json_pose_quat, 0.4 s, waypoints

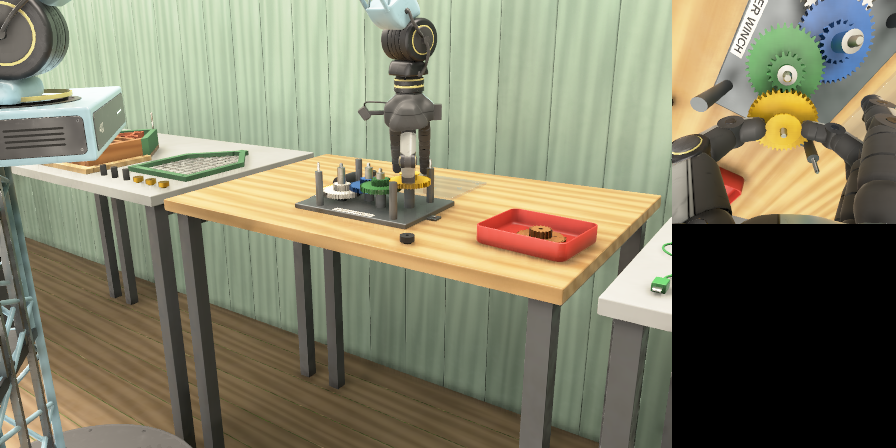R 736 136 76, 1 4 -100, 33 94 4, 37, tips 0 -32 157, 30 100 175, 0 29 160, -30 94 176. Base. Camera 354 -1092 387, 17 94 -30, 98 -19 -3
{"arm": {"position": [0.736, 0.136, 0.076], "rotation": [0.004, 0.167, 0.986, 0.019], "gripper": 0.037, "thumb": [0.000, -0.032, 0.157], "index": [0.030, 0.100, 0.175], "middle": [0.000, 0.029, 0.160], "ring": [-0.030, 0.094, 0.176]}, "base": [0.000, 0.000, 0.000]}

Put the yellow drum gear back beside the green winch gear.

{"arm": {"position": [0.739, 0.141, 0.118], "rotation": [0.000, 0.166, 0.986, 0.021], "gripper": 0.042, "thumb": [0.000, -0.034, 0.157], "index": [0.030, 0.108, 0.169], "middle": [0.000, 0.031, 0.160], "ring": [-0.030, 0.104, 0.171]}}
